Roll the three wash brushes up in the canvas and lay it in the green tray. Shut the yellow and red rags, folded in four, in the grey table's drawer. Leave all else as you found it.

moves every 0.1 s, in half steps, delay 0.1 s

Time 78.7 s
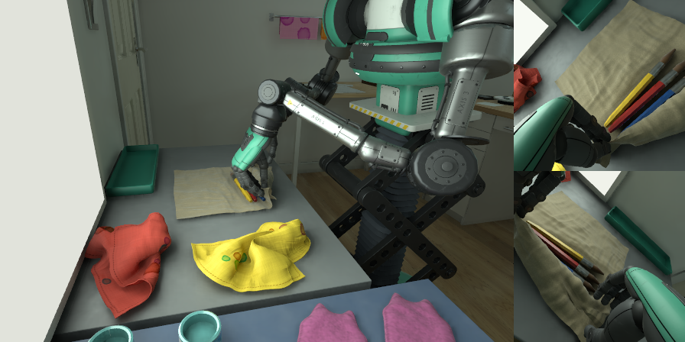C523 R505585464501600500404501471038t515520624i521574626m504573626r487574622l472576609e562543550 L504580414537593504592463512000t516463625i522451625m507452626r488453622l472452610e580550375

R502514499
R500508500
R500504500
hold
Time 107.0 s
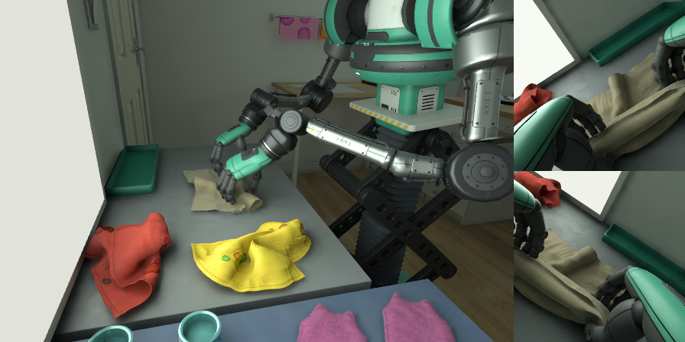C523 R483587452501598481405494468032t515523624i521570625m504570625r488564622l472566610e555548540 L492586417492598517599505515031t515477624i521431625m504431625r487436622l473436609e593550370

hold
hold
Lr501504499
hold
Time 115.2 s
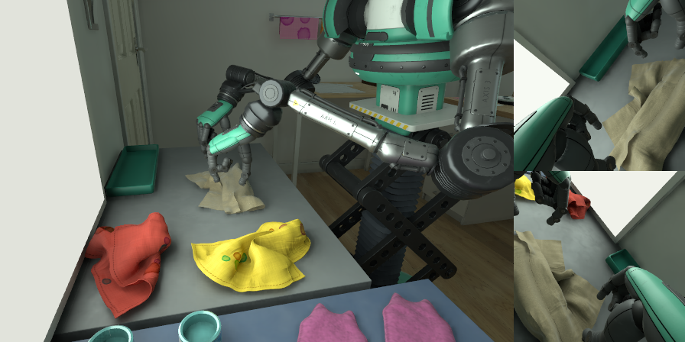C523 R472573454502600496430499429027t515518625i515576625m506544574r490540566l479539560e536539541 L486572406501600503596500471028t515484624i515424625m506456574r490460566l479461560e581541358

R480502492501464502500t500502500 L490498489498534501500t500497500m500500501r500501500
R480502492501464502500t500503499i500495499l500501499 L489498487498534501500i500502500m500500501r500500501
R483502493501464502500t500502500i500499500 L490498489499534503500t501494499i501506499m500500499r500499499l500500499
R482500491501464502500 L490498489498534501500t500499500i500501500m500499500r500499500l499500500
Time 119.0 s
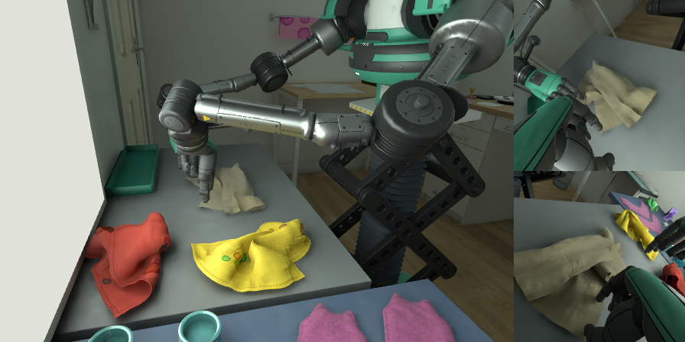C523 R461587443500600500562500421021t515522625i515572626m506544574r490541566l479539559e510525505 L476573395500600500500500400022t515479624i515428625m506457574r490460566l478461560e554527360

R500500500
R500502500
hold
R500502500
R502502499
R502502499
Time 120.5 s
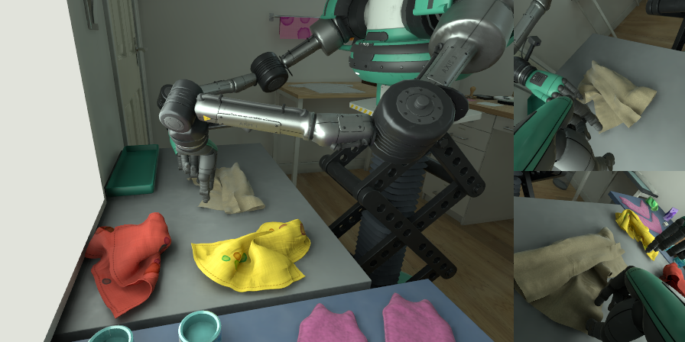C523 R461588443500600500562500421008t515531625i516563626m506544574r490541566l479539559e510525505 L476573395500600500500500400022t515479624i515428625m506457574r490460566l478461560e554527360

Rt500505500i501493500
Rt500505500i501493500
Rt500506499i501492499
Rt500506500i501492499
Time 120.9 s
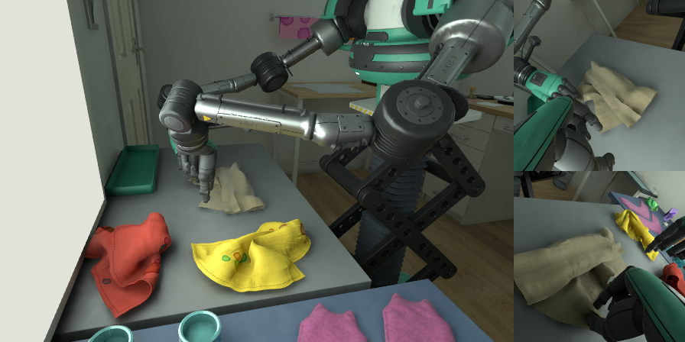C523 R461588443500600500562500421000t515537624i516555626m506544574r490541566l479539559e510525505 L476573395500600500500500400022t515479624i515428625m506457574r490460566l478461560e554527360

Rt500505500i501493499
Rt500504500i501494499
Rt500507499i501493498
hold
Rt500506498
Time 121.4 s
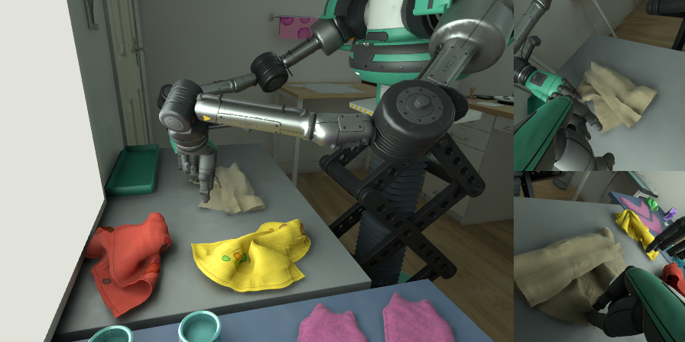C523 R461588443500600500562500421000t515540625i517553626m506544574r490541566l479539559e510525505 L476573395500600500500500400022t515479624i515428625m506457574r490460566l478461560e554527360

R500502500t501512496i502487496m500500498r500500498l500500499
Rt501517493i503482493m500500497r500500497l501500497
R500500500i503482493m500500497
Rm500500497r500500497
Rm500500497r500500497l500500498
Rm500500497l500500498
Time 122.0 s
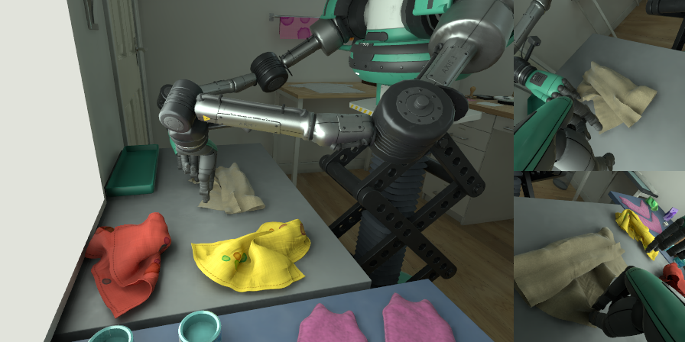C523 R461588443500600500562500421000t515540625i516553626m506544570r490540562l479540556e510525505 L476573395500600500500500400022t515479624i515428625m506457574r490460566l478461560e554527360

Rm500500497r500500497l500500498
Rm500500497l500501498 L499500503
R499498503500502500500m500500497r500501497l500501498 L498502505
R497496504500504500500m500500497l500501498 L497504512498502501500
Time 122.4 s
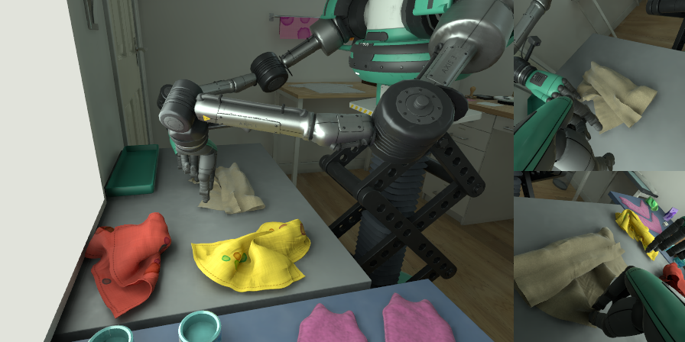C523 R461588443500600500561500421000t515540625i516553626m506544566r490541559l479540553e510525505 L476573395500600500500500400022t515479624i515428625m506457574r490460566l478461560e554527360

R496494506500508500500m500500497r500501498l500501498 L497506521498506501500
R496492506500510500500m500501498 L496508529500506500500
R495492509500510500500r499501499l500501499 L495510531500506500500
R494492510500512500500m500501499 L495510531500506500500
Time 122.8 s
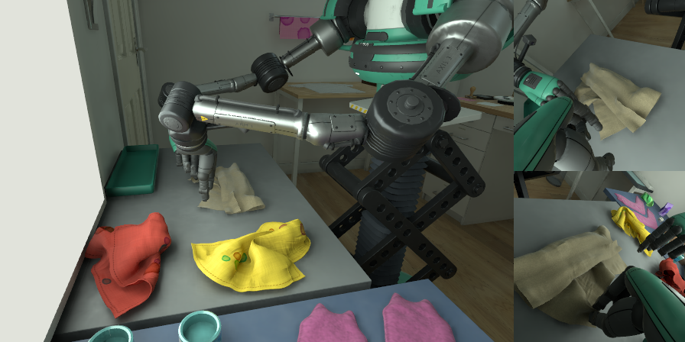C523 R460586445500600500556500417000t515540625i516553626m506545563r490542557l478541551e511525508 L475575400500600499496499400022t515479624i515428625m506457574r490460566l478461560e552528363

R494494514500516500500r499501499 L494512529500506500500
R492496515500520500500r500501499 L494514529500506500500
R490498516500520500500 L494514529500506500500
R489498519500520500500 L496514529500506500500
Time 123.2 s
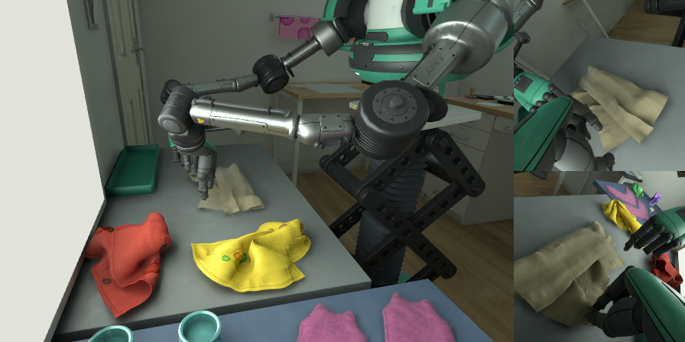C523 R458585448500600500545500411000t515540625i516553626m506545563r490543556l478542551e512527513 L474578407500600499491499400022t515479624i515428625m506457574r490460566l478461560e549528367

R489498519500522500500 L496514529500506500500
R489498519500520500500 L496514529
R491498518500518500500 L495514527501504502500
R490498516500516500500 L495512522501504502500
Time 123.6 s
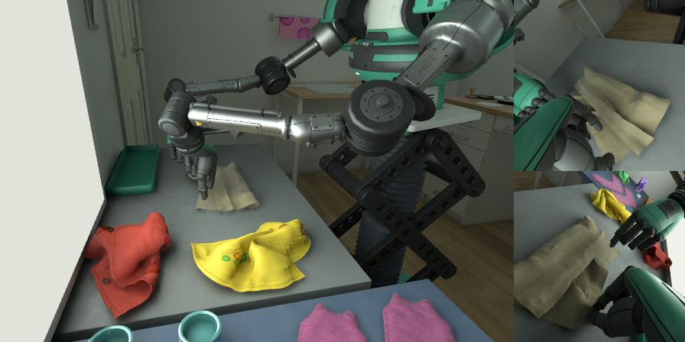C523 R456585452500600500532500405000t515540625i516553626m506545562r490543556l478542551e514529518 L473581412500600499488499401022t515479624i515428625m506457574r490460566l478461560e547529371

R494498510500512500500 L497508517500504500500
R496500506500508500500 L500504509
hold
hold
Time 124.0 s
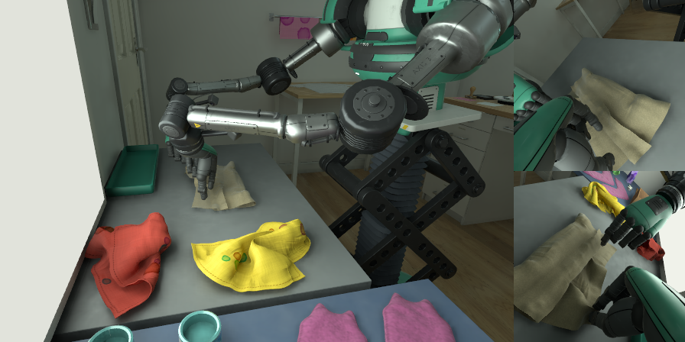C523 R455585453501600500526500403000t515540625i516553626m506545562r490543556l478542551e515529520 L473582415500600499486499401022t515479624i515428625m506457574r490460566l478461560e546529373

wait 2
L496500502500498500500
L494502501500494500500
L487504502500488500500
L482506500500482500500
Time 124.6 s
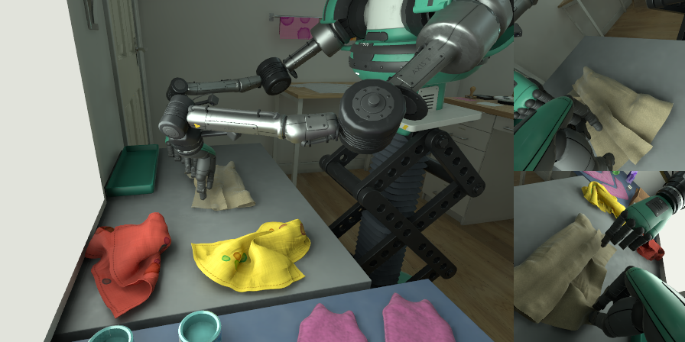C523 R455585453500600500526500403000t515540625i516553626m506545562r490543556l478542551e515529520 L471583415500600499491499400022t515479624i515428625m506457574r490460566l478461560e546529374

L480506501500480500500
L481508503500480500500
L486512503501486502500
L490514503501492502500
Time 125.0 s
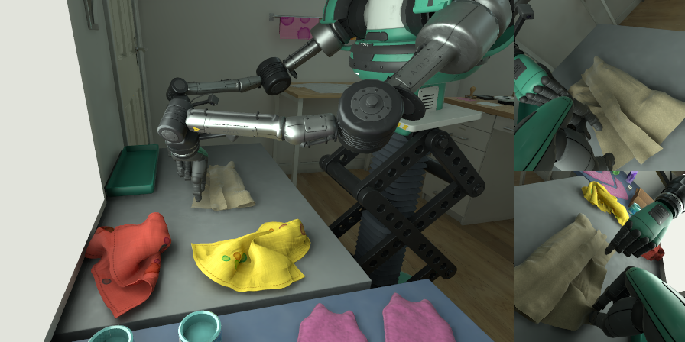C523 R455585453500600500526500403000t515540625i516553626m506545562r490543556l478542551e515529520 L467585415500600500504500400022t515479624i515428625m506457574r490460566l478461560e545529375

L496512502
L498508501
hold
hold
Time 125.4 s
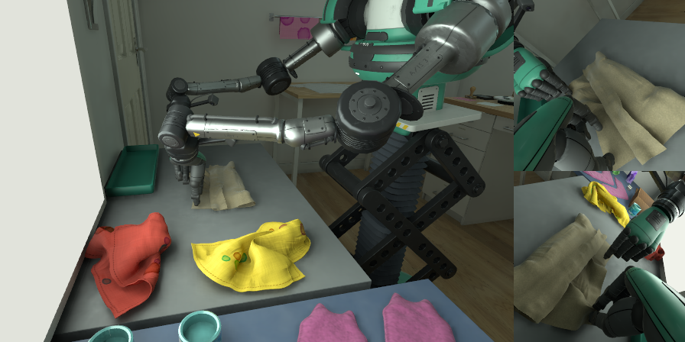C523 R455585453500600500526500403000t515540625i516553626m506545562r490543556l478542551e515529520 L467587415500600500505500400022t515479624i515428625m506457574r490460566l478461560e545529376

L500500500
L500500500
hold
L500500500
hold
L500502500
L500502500
L500502500
L500504500t500497500i500502500r500500499
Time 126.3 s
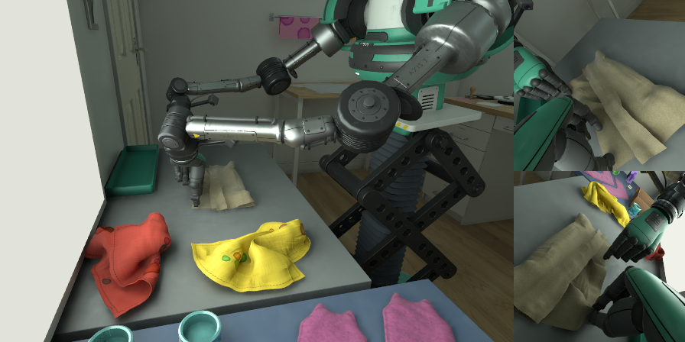C523 R455585453500600500526500403000t515540625i516553626m506545562r490543556l478542551e515529520 L467587416500600500505500400021t515479624i515428625m506457574r490460566l478461560e545529376

Lt500493499i500506499m500500498r500500498l501500498
Lt501489498i501510498m500500497r500500497l501500497
Li501508499m500500497r500500497
L502502499t500497500i500503500m500500497r500500497l501500497
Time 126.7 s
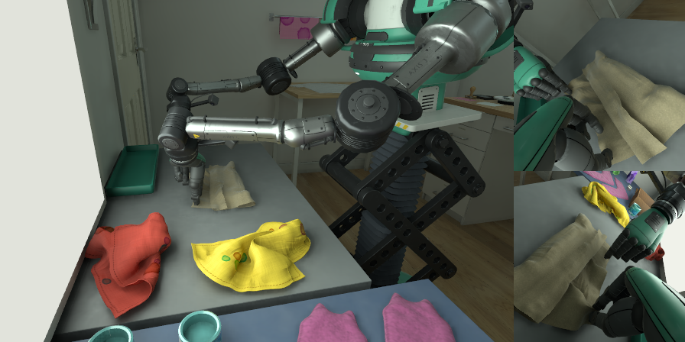C523 R455585453500600500526500403000t515540625i516553626m506545562r490543556l478542551e515529520 L467588416500600500505500400007t516469622i516437624m506457571r490460563l479461557e545529376

Lt499501501m500500497r500500497
Lt499503501i499498501m500500497r500500497l500500498
Lr500499498l500499499
Lt500498500i500501500r500499500
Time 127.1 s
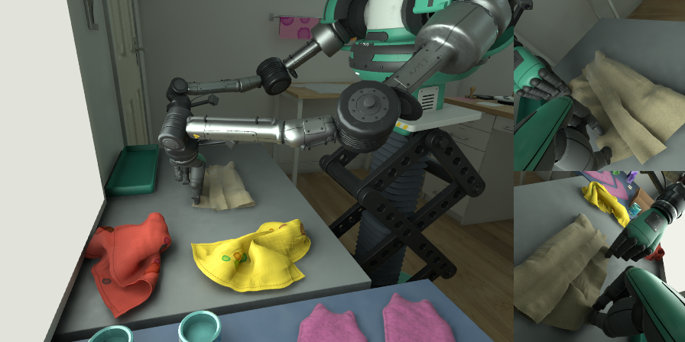C523 R455585453500600500526500403000t515540625i516553626m506545562r490543556l478542551e515529520 L467588416500600500505500400009t515471623i516436624m506457568r490459560l479460555e545529376

Lt501493499i501506499r500499499
Lt501489498i501510498m500499498r500499498l500499498
Lt501490498i501510498m500500497
Lt500492498i501507498r499499497
Lt500495499i501505499m500499497l500499498
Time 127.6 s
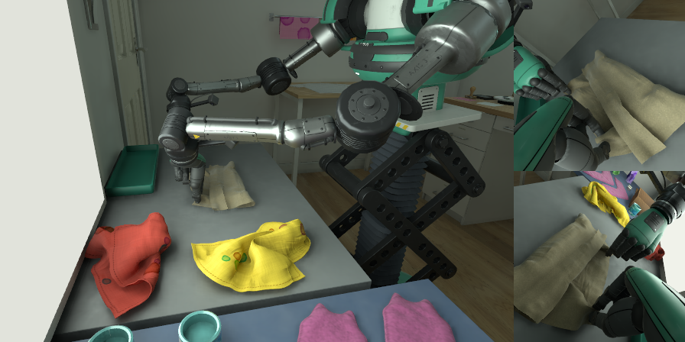C523 R455585453500600500526500403000t515540625i516553626m506545562r490543556l478542551e515529520 L467588415500600500505500400000t516461622i517445623m506456565r490458559l479459553e545529376

Lt500495499i501505499m500499498
Lt500494498i500506498r500499498
Lt500493498i500507498
L500500500500498500500i501507498
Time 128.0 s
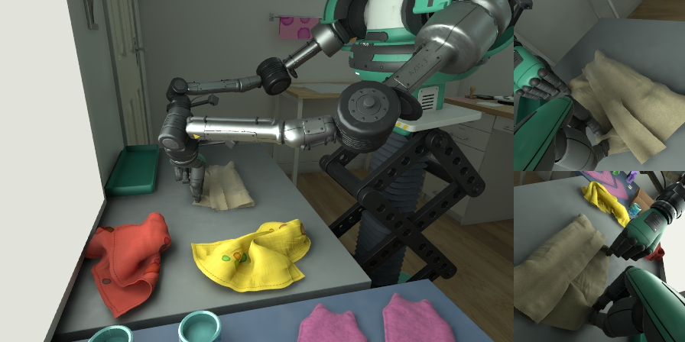C523 R455585453500600500526500403000t515540625i516553626m506545562r490543556l478542551e515529520 L467588416500600500505500400000t516460622i516445623m506455563r490457556l478458551e545529376

R502498499 L500496500500494500500
R504496500500502500500 L501490497500490500500t500492498i501508498
R508492503500504500500 L501484497500484500500i501508497
R509490505500504500500 L502480499500480500500t501491497
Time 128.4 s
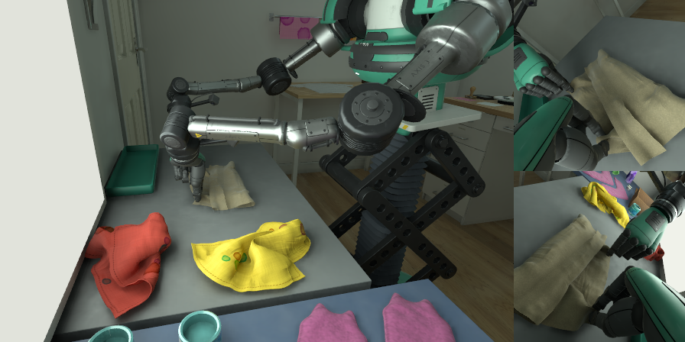C523 R455584453500600500524500403000t515540625i516553626m506545562r490543556l478542551e515530521 L467586415500600500512500401000t515460623i516445624m506456563r490457556l478458551e547530374

R511488504500504500500 L506478499500480500500i502509497
R512486503 L508478498500484500500t501491497
R514484502 L511478499
R515482504 L514480502i501510496
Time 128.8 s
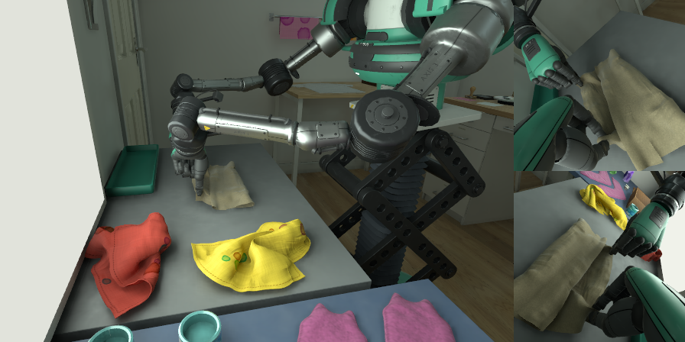C523 R458581454500600500523500403000t515540625i516553626m506545562r490543556l478542551e517530524 L468582415500600500523500403000t516460623i517445624m506456563r490457556l478458551e551532370

R515482504 L515480504t501490497
R517482503 L515480504
R515482504 L515480504
R515480504 L517482503
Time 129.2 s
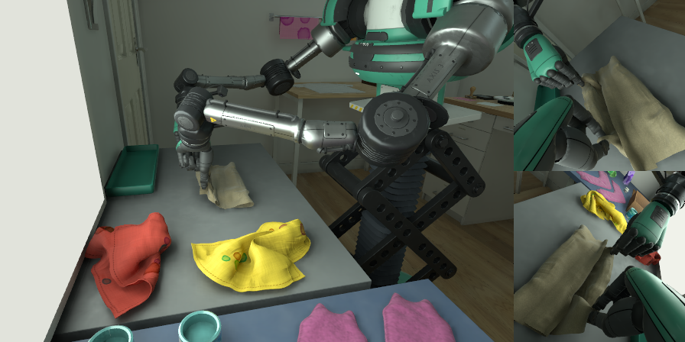C523 R461577455500600500523500403000t515540625i516553626m506545562r490543556l478542551e518531528 L472577416500600500523500403000t515460623i516445624m506456563r490457556l478458551e553533368

R516480501 L516482501i502511496
R515480504 L514480502
R515480504 L512478503
R512480503 L512478503
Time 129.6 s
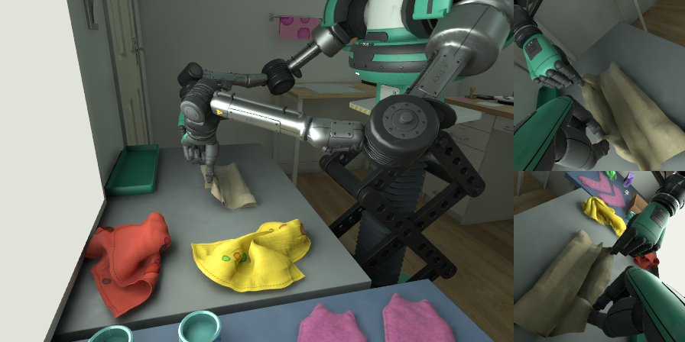C523 R464574455500600500523500403000t515540625i516553626m506545562r490543556l478542551e519531531 L474574416500600500523500403000t515460623i517445624m506456563r490457556l478458551e555533366

R512480503 L512480503
R512478503 L512480503
R514478502 L514480502
R514480502 L513478500
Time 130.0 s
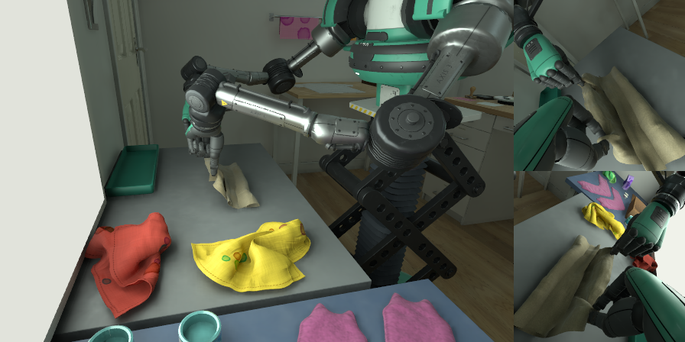C523 R467569455500600500523500403000t515540625i516553626m506545562r490543556l478542551e520530533 L477569417500600500523500403000t515460623i517445624m506456563r490457556l478458551e556533364

R514480502 L512478501
R512480503 L512478503
R512480503 L512480503
R512482503 L510484502
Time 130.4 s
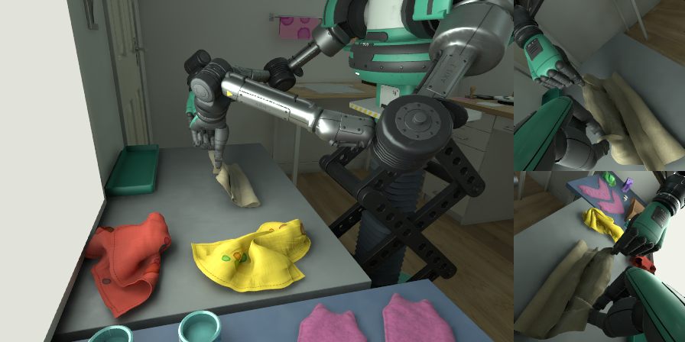C523 R469565456500600500523500403000t515540625i516553626m506545562r490543556l478542551e521530535 L480565417500600500523500403000t515460623i517445624m506456563r490457556l478458551e558532362

R510486502 L507488501
R504492500 L504492500
hold
R500498500
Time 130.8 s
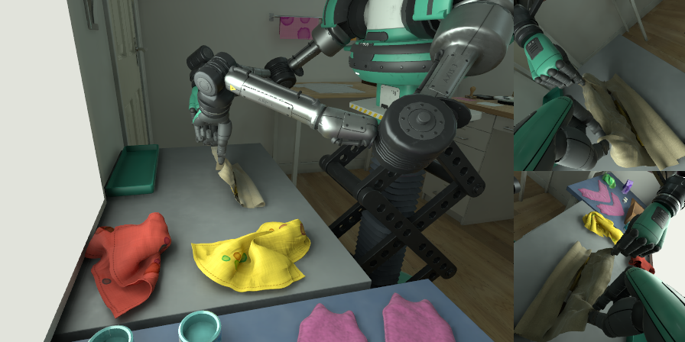C523 R471563456501600500523499403000t515540625i516553626m506545562r490543556l478542551e521529536 L481563417500600500523500403000t515460623i517445624m506456563r490457556l478458551e558532362

hold
hold
hold
hold
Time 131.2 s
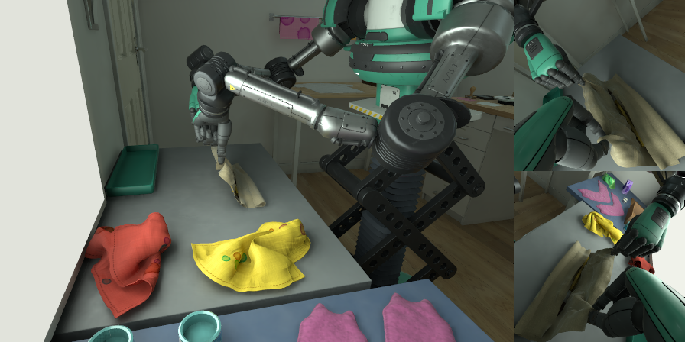C523 R471563456501600500523499403000t515540625i516553626m506545562r490543556l478542551e521529536 L481563417500600500523500403000t515460623i517445624m506456563r490457556l478458551e558532362

hold
hold
hold
hold
